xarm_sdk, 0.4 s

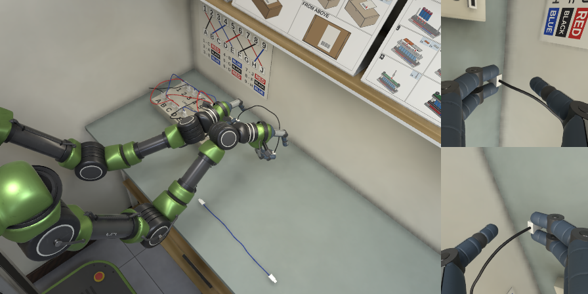R 801 -254 201, 56 -23 -79, -74 28 -61, 40, tips 0 -29 146, 12 28 147, -12 28 147. L 823 -41 182, 79 1 -61, 61 1 79, 38, tips 0 28 146, 12 -27 147, -12 -27 147. Base. Camera 91 -786 1218, 43 49 -76, 76 -65 0
right.set_servo_cartesian([801.2, -254.5, 200.9, -142.6, -0.9, -111.2])
right.set_gripper_position(268)
right.move_thumb(0.0, -29.1, 145.7)
right.move_index(11.5, 27.8, 146.8)
right.move_middle(-11.5, 27.8, 146.7)
left.set_servo_cartesian([822.9, -40.7, 182.5, 127.4, 0.1, 91.1])
left.set_gripper_position(255)
left.move_thumb(0.0, 27.8, 145.7)
left.move_index(11.5, -27.1, 147.2)
left.move_middle(-11.5, -27.1, 146.5)
base.move(0.0, 0.0, 0.0)

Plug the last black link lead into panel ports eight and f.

right.set_servo_cartesian([800.8, -256.9, 200.4, -142.5, -0.9, -111.2])
right.set_gripper_position(265)
right.move_thumb(0.0, -29.0, 145.7)
right.move_middle(-11.5, 27.9, 146.3)
left.set_servo_cartesian([823.1, -43.0, 182.2, 127.4, 0.2, 91.1])
left.move_index(11.5, -27.0, 146.2)
left.move_middle(-11.5, -27.5, 146.5)
base.move(2.7, 10.2, 0.0)
